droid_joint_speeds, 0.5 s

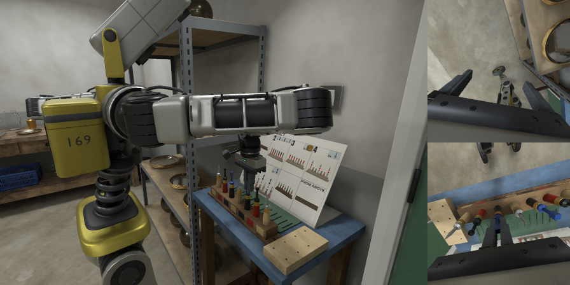R joints 94 38 -111 110 -94 72 -104, 399 -135 123, 1 0 -100, 7 100 0, 8. L joints 94 140 -106 134 -102 83 -133, 119 471 144, 0 0 -100, 78 -63 0, 110. Torso joints 485. Base. Camera -79 -628 482, 54 80 -28, 83 -56 -2

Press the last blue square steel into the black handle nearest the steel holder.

[-0.03, -0.01, -0.01, -0.02, -0.03, -0.03, 0.00, 1.00, 0.00, 0.00, 0.00, 0.00, 0.00, 0.00, 0.00, 0.00, -0.001, 0.000, 0.000, 0.000]
